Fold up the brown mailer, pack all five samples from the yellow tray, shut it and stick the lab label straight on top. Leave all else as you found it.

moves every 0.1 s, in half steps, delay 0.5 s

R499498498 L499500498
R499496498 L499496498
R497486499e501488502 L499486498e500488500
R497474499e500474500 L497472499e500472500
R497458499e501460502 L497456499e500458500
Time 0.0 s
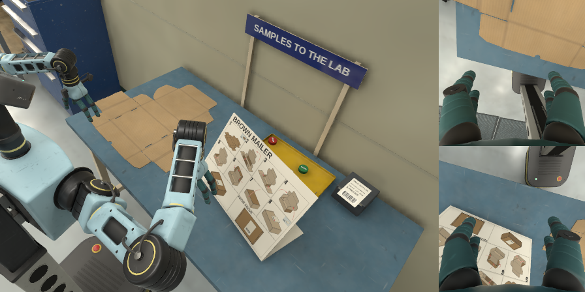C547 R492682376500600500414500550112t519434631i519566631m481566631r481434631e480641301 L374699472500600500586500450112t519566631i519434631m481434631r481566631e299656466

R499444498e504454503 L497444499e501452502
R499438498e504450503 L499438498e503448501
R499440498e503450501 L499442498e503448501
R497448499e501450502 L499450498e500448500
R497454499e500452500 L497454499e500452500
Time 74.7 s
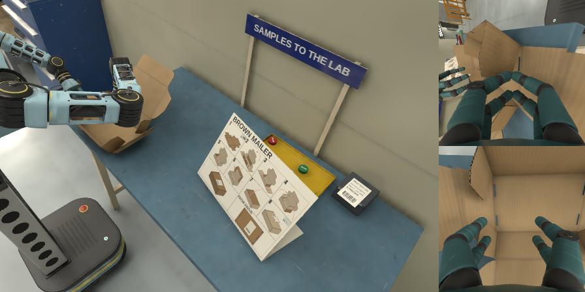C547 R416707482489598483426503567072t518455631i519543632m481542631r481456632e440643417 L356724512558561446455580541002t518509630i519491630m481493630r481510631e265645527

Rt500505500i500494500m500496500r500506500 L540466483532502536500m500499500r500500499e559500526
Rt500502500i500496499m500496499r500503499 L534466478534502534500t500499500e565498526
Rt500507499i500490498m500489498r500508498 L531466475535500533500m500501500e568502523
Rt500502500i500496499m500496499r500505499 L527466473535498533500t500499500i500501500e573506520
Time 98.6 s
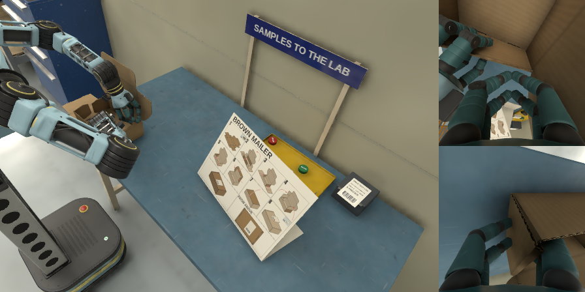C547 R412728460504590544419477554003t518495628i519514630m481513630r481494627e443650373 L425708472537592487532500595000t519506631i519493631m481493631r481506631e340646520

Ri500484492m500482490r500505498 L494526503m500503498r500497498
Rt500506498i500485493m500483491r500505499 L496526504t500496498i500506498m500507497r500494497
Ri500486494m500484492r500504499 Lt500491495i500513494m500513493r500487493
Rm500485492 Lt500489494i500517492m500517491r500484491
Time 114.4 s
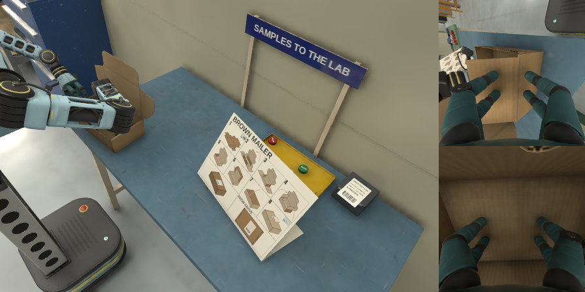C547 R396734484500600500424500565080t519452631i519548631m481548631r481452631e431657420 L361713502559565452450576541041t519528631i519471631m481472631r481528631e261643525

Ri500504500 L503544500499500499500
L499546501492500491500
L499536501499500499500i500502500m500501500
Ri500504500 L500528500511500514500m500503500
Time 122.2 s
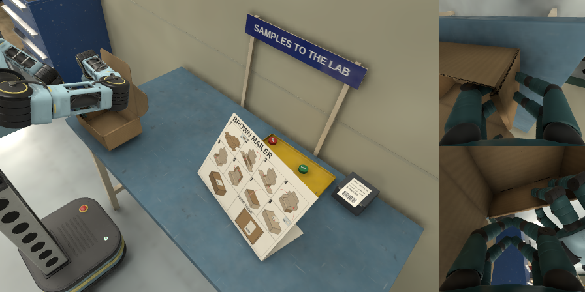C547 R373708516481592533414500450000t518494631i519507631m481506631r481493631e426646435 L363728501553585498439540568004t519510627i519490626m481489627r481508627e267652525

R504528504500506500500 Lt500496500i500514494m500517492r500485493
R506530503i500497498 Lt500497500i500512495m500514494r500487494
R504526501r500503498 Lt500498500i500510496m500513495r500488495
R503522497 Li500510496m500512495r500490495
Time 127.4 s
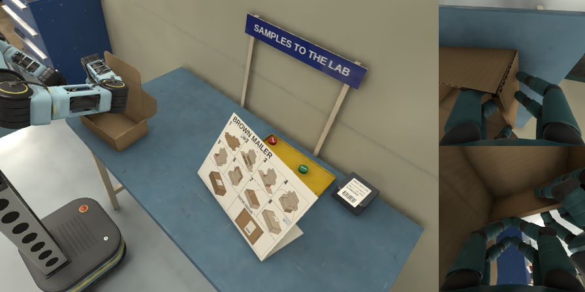C547 R376713518481592534414500449000t518494630i519506629m481505630r481493630e425649435 L366728501544589512431525568010t519514629i519488628m481487629r481512628e275659525

Rt501511496r500516492
hold
hold
R503498497t501514494i500482492m500479489r500520490 Lt500502500i500498500m500499500r500501500
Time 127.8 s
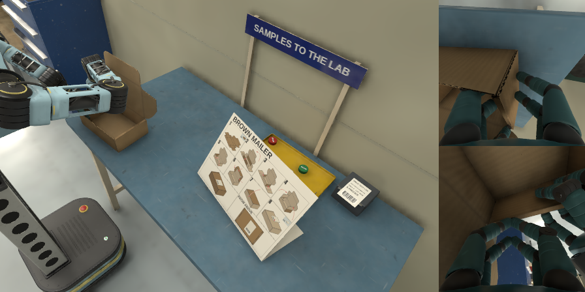C547 R376713518481592533414500449000t518494630i519505628m481505630r481494630e425649435 L366728501544589512431525568010t519514629i519488627m481487629r481512628e275659525

R507468493t501517492i500477488m500475485r500525486e517480494
R524440482t501507496i500488494m500486492r500514492 Li500498500r500501500
R543426461501502501500t500487500i500510500m500510499r500491499 Lm500499500r500501500
R557440430500516500500t500476501i500526502m500526501r500475501
R563460410497532500500t500478501i500528502m500527501r500472501 L500490494t500506500i500493501m500493500r500507501
R566476399496544501500t500483501r500473500 L500460497t500515502i500481503m500484502r500516503
R569480396496548501500t500492500r500485499 L501424499t500515502i500480503m500484502r500517503
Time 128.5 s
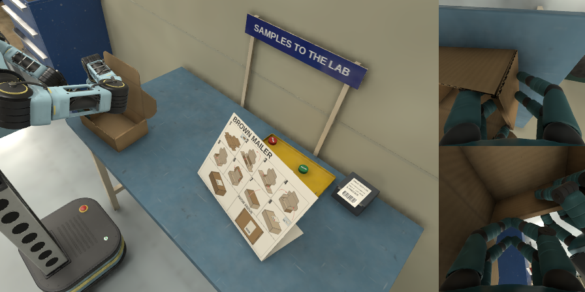C547 R377711517481593533414500450000t518495630i519505629m481505631r481494631e427646434 L366728502543589512431525568013t519516629i519486627m481486629r481513628e275659525

R570480397493548501500r500497500 L499398499i500488502m500488502
R571478399493548501500i500501500 L499390504501500501500r500507501
R576474403493550501500r500504500 L491396531503500509500t500502500m500497500e497446525
R580472407494550500500 L485406565506502514500m500498500r500502500
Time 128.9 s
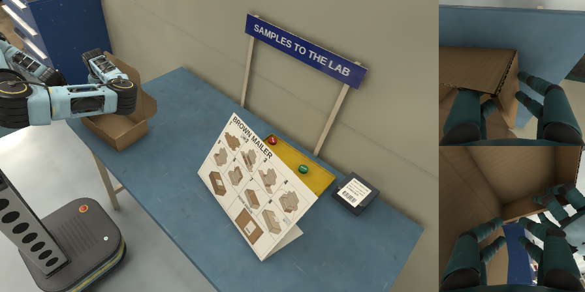C547 R386702506485592535409500459038t519473631i519527631m481527632r481472631e438643422 L366727501543589512431525568021t519519629i519482628m481483629r481517629e275658525

R585468413494550500500 L480412590507502518500
R588466419493550499500 L478414600507502521500
R591462421493550499500 L478412603508500523500r500501500
R591462424493550499500 L478412603508500523500
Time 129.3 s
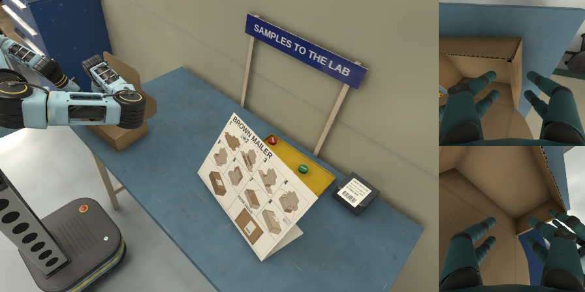C547 R398698489494593536401498487050t519467631i519533631m481533631r481465631e446641405 L366711502543589512431524568048t519532631i519468631m481469631r481531631e273652528

R591462424493550501500e502464411 L477414602508502523500
R591462424493550501500e496464417 L477418596507502521500
R592460423494550500500 L483440568504500516500
R591460424494550500500
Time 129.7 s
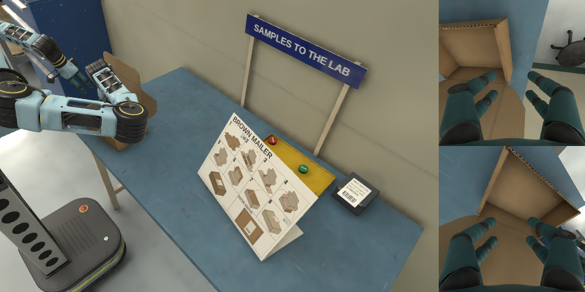C547 R413693475503594533401498516050t519467631i519533631m481533631r481467631e449636388 L362696516534593515430514570049t519533631i519467631m481468631r481533631e271640532

R592460426494550500500
R587464429494548500500 L499498501501500501500
R563474447496534499500
R533486471
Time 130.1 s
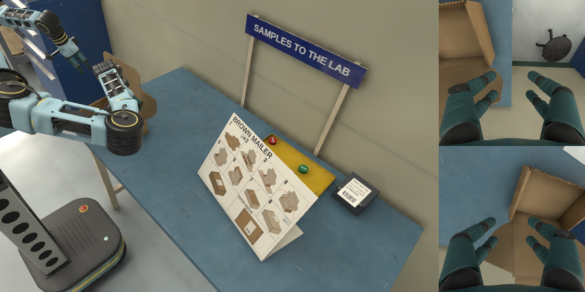C547 R428687462512595528410498543050t519467631i519533631m481533631r481467631e448631373 L358682534522596519429503571049t519533631i519467631m481467631r481533631e271635533

hold
hold
hold
hold
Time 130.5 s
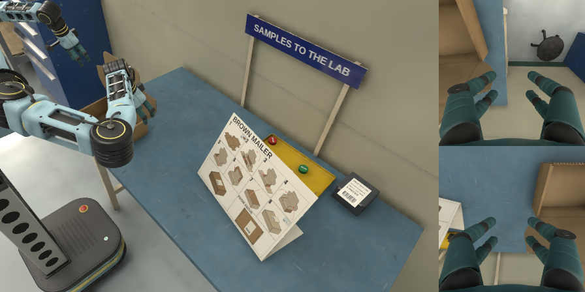C547 R444681450518596521426499567050t519467631i519533631m481533631r481467631e445627362 L358680536520596519429501570049t519533631i519467631m481467631r481533631e271635533

hold
R497498497 L497498497
L496498496
hold
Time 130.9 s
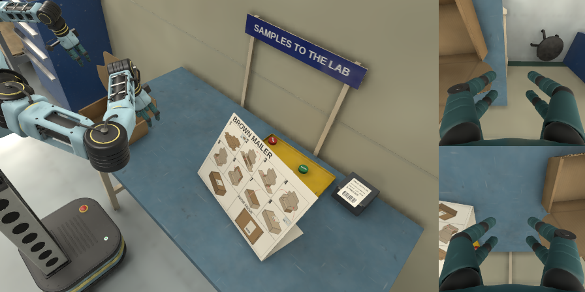C547 R446680448520596520429500570050t519467631i519533631m481533631r481467631e445627361 L358680536520596519429500570049t519533631i519467631m481467631r481533631e271635533

hold
hold
hold
R499492499e501490501 L499492499e501490501
R499478499e501476501 L499480499e501478501
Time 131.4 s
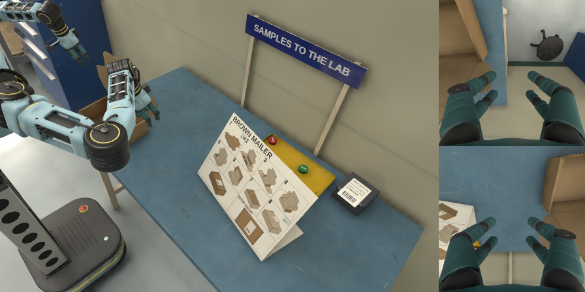C547 R446679448520596520429500570050t519467631i519533631m481533631r481467631e445627361 L358680536520596519429500570049t519533631i519467631m481467631r481533631e271634533

R499462499e501464501 L499462499e501466501
R499448499e500458503 L499448499e504460501
R497444497e500454503 L499444499e504454501
R499446499e500452503 L499446499e503454500
R499446499e500448503 L499446499e503450500
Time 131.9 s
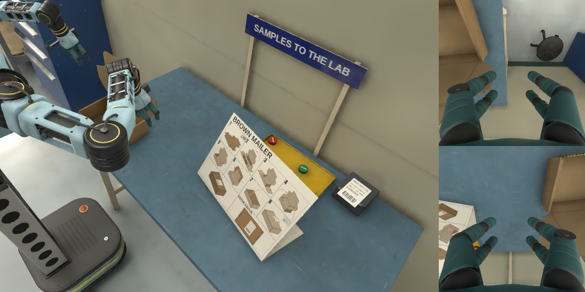C547 R446678448520596520429500570050t519467631i519533631m481533631r481467631e445625361 L358678536520596519429500570049t519533631i519467631m481467631r481533631e271633533

R499448499e500446503 L499446499e503446500
R499444499e501444501 L499444499e501444501
R497450497e501450501 L499450499e501450501
R499456499e500456503 L497458497e500458500
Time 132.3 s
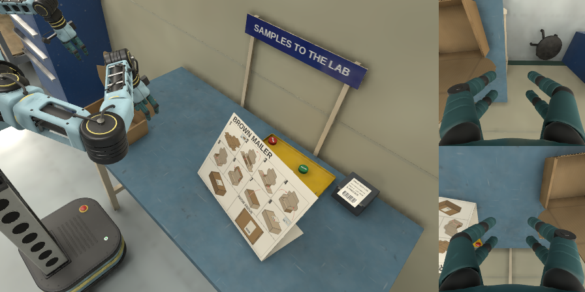C547 R446669448520596519429500570050t519467631i519533631m481533631r481467631e445618361 L358670536520596519429500570049t519533631i519467631m481467631r481533631e271626533

R499456499e500456503 L499456499e503456500
R499452499e500452503 L499450499e503452500
R499448499e500448503 L499448499e503448500
R497450497e500448503 L497452497e500448500
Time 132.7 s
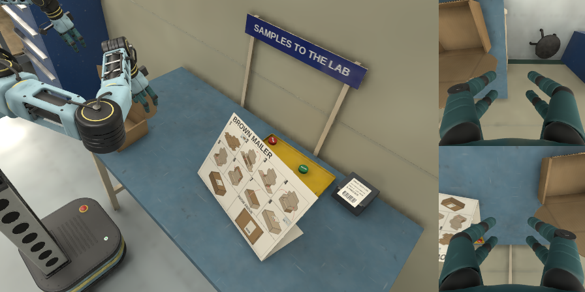C547 R446660448520596520429500570050t519467631i519533631m481533631r481467631e445608361 L358660536520596519429500570049t519533631i519467631m481467631r481533631e271616533

R499460499e500452503 L497462497e500452500
R499476499 L499476499e500468500
R499490499
hold
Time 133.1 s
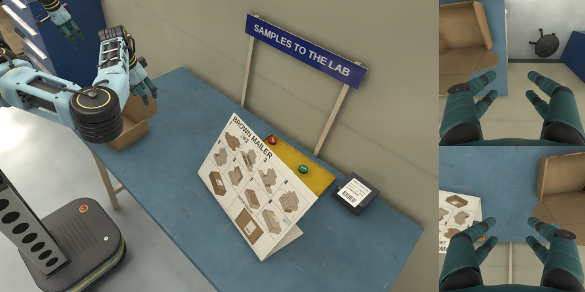C547 R446653448520596519429500570050t519467631i519533631m481533631r481467631e445600361 L358652536520596519429500570049t519533631i519467631m481467631r481533631e271608533

hold
hold
hold
hold
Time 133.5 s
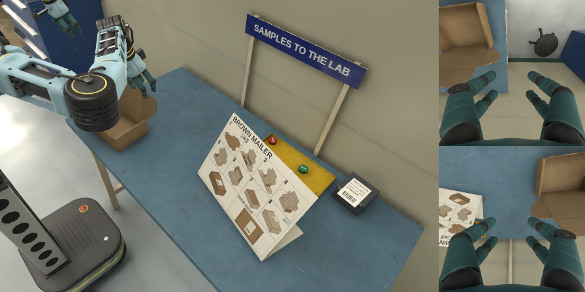C547 R446648448520596519429501570050t519467631i519533631m481533631r481467631e445594361 L358648536520596519429500570049t519533631i519467631m481467631r481533631e271602533

L497496497
R499496499e500510503 Le504508501
Re501518504 Le504516501
Re501526504 L499498499e506526503
Re501528504 Le507532504
Re501532504 Le508536506
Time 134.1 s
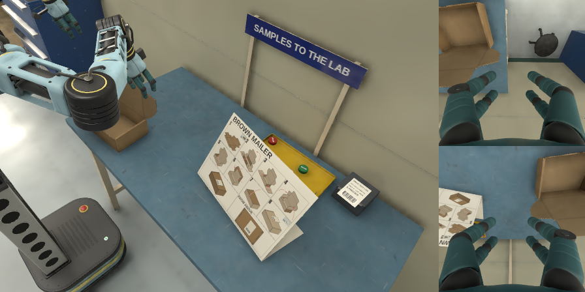C547 R446648448520596520429500570050t519467631i519533631m481533631r481467631e445594361 L358648536520596519429500570049t519533631i519467631m481467631r481533631e271602533

Re503536506 Le511538506
Re503538506 Le511540506
Re503538509 Le513540507
R499500499e503536509 Le514540506
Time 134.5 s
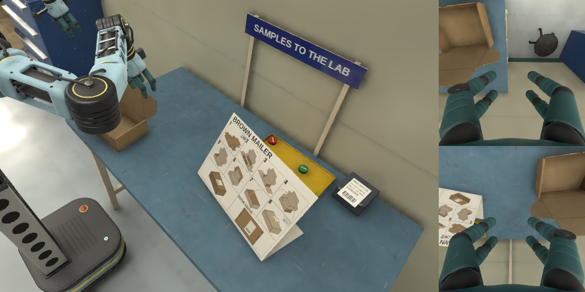C547 R446647448520596520429500570050t519467631i519533631m481533631r481467631e445597361 L358647536520596519429500570049t519533631i519467631m481467631r481533631e271605533

Re503534509 L499500499e514536506
Re503528509 Le511530506
R499500499
L499502499e508518503
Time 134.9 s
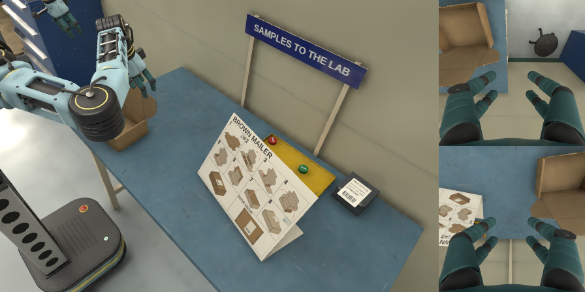C547 R446647448520596520429500570050t519467631i519533631m481533631r481467631e445603362 L358647536520596519429500570049t519533631i519467631m481467631r481533631e273612534

L499500499
hold
hold
hold
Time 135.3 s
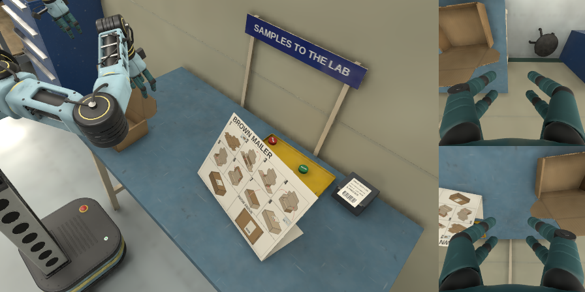C547 R446647448520596520429500570050t519467631i519533631m481533631r481467631e446608363 L358647536520596519429500570049t519533631i519467631m481467631r481533631e274617535

B500499499
B501491496
B502479491
B502465485
B503454480
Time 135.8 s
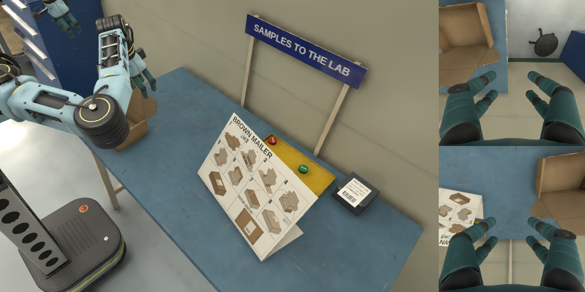C547 R446647448520596520429500570050t519467631i519533631m481533631r481467631e446609363 L358647536520596519429500570049t519533631i519467631m481467631r481533631e275618535

B503446476
B504441474
B503439474
B504441475
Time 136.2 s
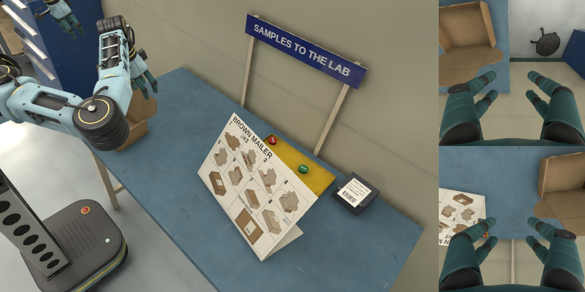C547 R451647442521596519430501572050t519467631i519533631m481533631r481467631e450609355 L365648532521596518431501572049t519533631i519467631m481467631r481533631e284618532

B503447477
B503456480
B502467485
B501480491
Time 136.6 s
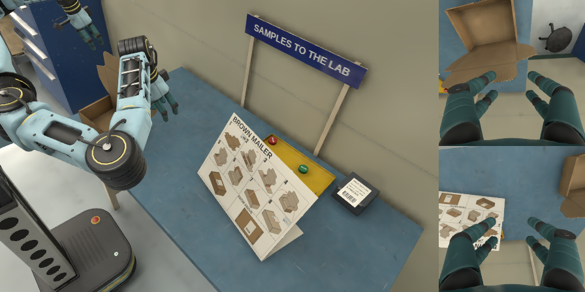C547 R472648415521596518436500577050t519467631i519533631m481533631r481467631e463609331 L392647511521596517436500577049t519533631i519467631m481467631r481533631e309618519

B501491496
B504495497
B510492495
B516485492
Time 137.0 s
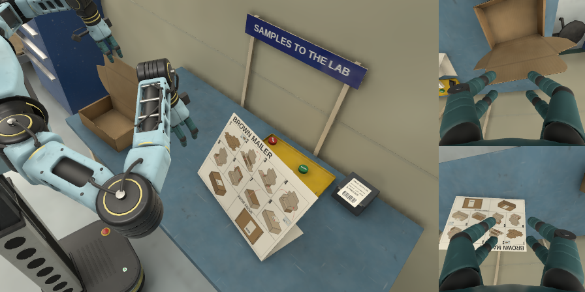C547 R486648394522596517440500580050t519467631i519533631m481533631r481467631e472609311 L412647494522596517440500580049t519533631i519467631m481467631r481533631e329618507

B522478489
B528472485
B533467482
R499500497 B537463479
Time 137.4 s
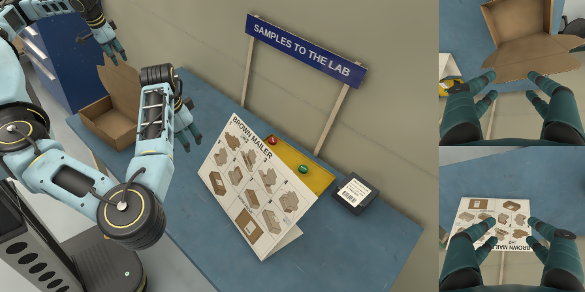C547 R487647392523596516441501581050t519467631i519533631m481533631r481467631e474609308 L414648493523596516441501581049t519533631i519467631m481467631r481533631e334618506

B541459478
B545455476
B548451474
B550449472
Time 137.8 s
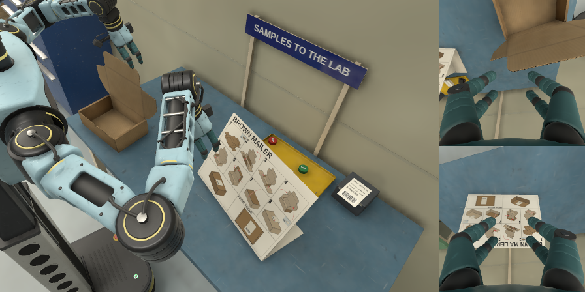C547 R504647384523596515445500583050t519467631i519533631m481533631r481467631e486609300 L436647488523596515445500583049t519533631i519467631m481467631r481533631e355619504

B551447471
B552446471
B553446471
B552446471
